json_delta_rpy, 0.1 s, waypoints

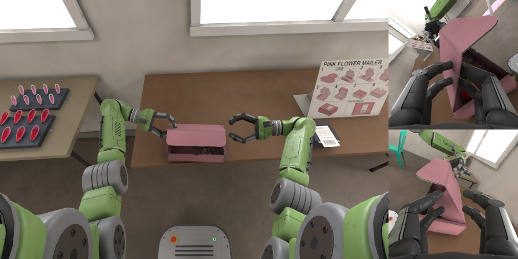R 504 -158 938, 13 97 -20, 90 -3 43, 37, tips 18 -27 146, 18 26 146, -18 26 146, -18 -26 146. L 526 86 916, -12 -94 -33, -70 31 -64, 1, tips 19 10 144, 18 -7 142, -18 -7 143, -18 9 143. Base. Head 0 55. Camera 105 0 1506, 57 0 -82, 0 -100 0

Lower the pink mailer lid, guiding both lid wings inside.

{"right": {"position": {"x": -4.9, "y": -2.5, "z": 19.2}, "rotation": {"roll": -2.4, "pitch": 8.6, "yaw": -1.5}, "grip": 0.32, "thumb": {"thumb_x": 0.0, "thumb_y": -1.6, "thumb_z": 0.5}, "index": {"index_x": 0.0, "index_y": 2.5, "index_z": 0.2}, "middle": {"middle_x": 0.0, "middle_y": 3.2, "middle_z": 0.8}, "ring": {"ring_x": 0.0, "ring_y": -4.0, "ring_z": 0.8}}, "left": {"position": {"x": 0.0, "y": -0.1, "z": -0.7}, "rotation": {"roll": 0.7, "pitch": 0.4, "yaw": 0.1}, "grip": 0.00, "thumb": {"thumb_x": 0.0, "thumb_y": -24.5, "thumb_z": -15.4}, "index": {"index_x": 0.0, "index_y": 31.9, "index_z": -21.6}, "middle": {"middle_x": 0.0, "middle_y": 31.6, "middle_z": -21.5}, "ring": {"ring_x": 0.0, "ring_y": -38.7, "ring_z": -30.1}}, "base": {"forward": 0.0, "left": 0.4, "turn_left": 0.0}, "head": {"pan": -0.3, "tilt": 0.0}}
